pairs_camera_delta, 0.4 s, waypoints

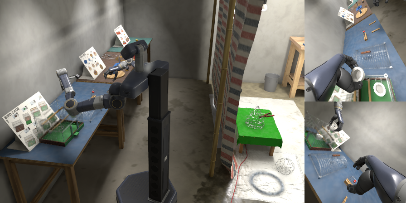R -380 -203 2415, -40 86 32, -88 -26 -41, 57, tips 15 11 124, 23 83 126, 6 83 126, -10 40 66, -22 40 59. L -643 -52 2098, 1 92 39, 20 38 -90, 44, tips 16 -16 124, 24 -74 125, 6 -75 125, -10 -43 56, -22 -41 51. Base. Camera 1185, -1 -89 -46

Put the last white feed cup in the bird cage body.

R: position x=+0 y=+0 z=+1 rotation rx=+0.0 ry=+0.3 rz=-0.3 grip=+1 thumb thumb_x=+0 thumb_y=+0 thumb_z=+0 index index_x=+1 index_y=+0 index_z=+0 middle middle_x=+0 middle_y=+0 middle_z=+0 ring ring_x=+0 ring_y=+0 ring_z=+0 little little_x=+0 little_y=+0 little_z=+0 | L: position x=+0 y=+0 z=+1 rotation rx=-0.2 ry=+0.0 rz=+0.0 grip=-15 thumb thumb_x=+1 thumb_y=-12 thumb_z=-2 index index_x=-1 index_y=+6 index_z=-1 middle middle_x=+1 middle_y=+6 middle_z=-2 ring ring_x=+0 ring_y=+0 ring_z=+0 little little_x=+0 little_y=+0 little_z=+0 | base forward=-32 left=+57 turn_left=+1.6
